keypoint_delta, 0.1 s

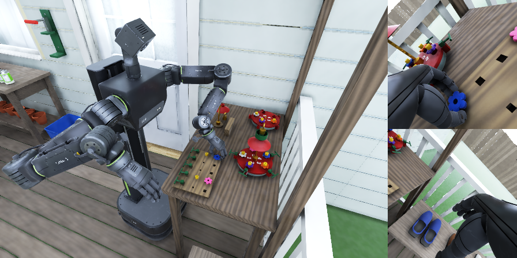R -150 526 368, 0 100 0, 95 0 -33, 81, tips 13 -10 103, 18 89 104, 3 90 105, -11 90 102, -24 88 86. L 116 749 716, 2 100 -2, -88 3 47, 31, tips 13 -18 104, 20 -62 105, 5 -61 105, -8 -34 51, -17 -33 46. Base. Camera 774, 0 62 78, 100 0 0

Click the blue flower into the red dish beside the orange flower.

R501500500t500500500i500500500r500500500 L503475502514499493488500507t501490498i500504499m500504499r500500498l500500498 B500500500
